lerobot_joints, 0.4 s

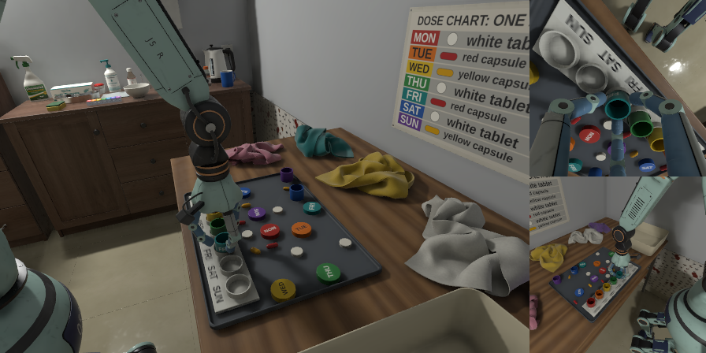R joints 10 16 130 4 25 -104, 331 -63 825, -1 0 -100, 0 100 0, 40, tips 0 -28 146, 23 14 146, -25 14 146. Torso joints 209. Camera 157 -511 1220, 47 74 -48, 83 -56 -6
{"j1.pos": 10.0, "j2.pos": 15.5, "j3.pos": 129.7, "j4.pos": 4.4, "j5.pos": 25.1, "j6.pos": -103.8, "grip.pos": 28, "thumb_x.pos": 0.0, "thumb_y.pos": -27.5, "thumb_z.pos": 146.3, "index_x.pos": 23.3, "index_y.pos": 14.0, "index_z.pos": 146.3, "middle_x.pos": -25.2, "middle_y.pos": 13.6, "middle_z.pos": 146.0, "t1.pos": 209.0}

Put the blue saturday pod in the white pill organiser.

{"j1.pos": 8.5, "j2.pos": 14.5, "j3.pos": 124.6, "j4.pos": 3.1, "j5.pos": 31.1, "j6.pos": -101.0, "grip.pos": 33, "thumb_x.pos": 0.0, "thumb_y.pos": -31.9, "thumb_z.pos": 146.3, "index_x.pos": 28.1, "index_y.pos": 16.1, "index_z.pos": 146.4, "middle_x.pos": -27.2, "middle_y.pos": 15.6, "middle_z.pos": 146.0, "t1.pos": 209.0}
